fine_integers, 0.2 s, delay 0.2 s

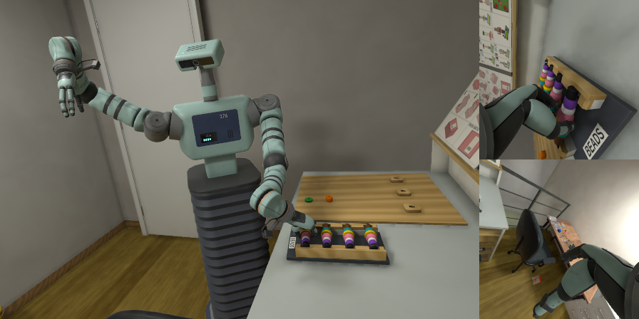R 340 -423 513, 0 0 -100, 100 0 0, 81, tips 13 -10 103, 18 89 104, 3 90 105. L 503 184 50, -47 22 -85, -42 -91 0, 13, tips 16 -21 104, 12 -56 105, 6 -38 53. Base. Camera 1279 -111 565, -95 15 -29, 19 97 -13
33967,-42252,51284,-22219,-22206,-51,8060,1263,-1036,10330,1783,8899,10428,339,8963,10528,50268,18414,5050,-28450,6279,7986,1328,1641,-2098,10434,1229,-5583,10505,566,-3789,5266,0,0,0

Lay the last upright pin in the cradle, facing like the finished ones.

33948,-42258,51291,-22219,-22206,-41,8060,1258,-1031,10331,1784,8896,10429,337,8961,10529,50243,18398,4775,-28485,6296,7965,1625,1631,-1858,10461,1254,-5832,10548,566,-3799,5240,-8,0,0
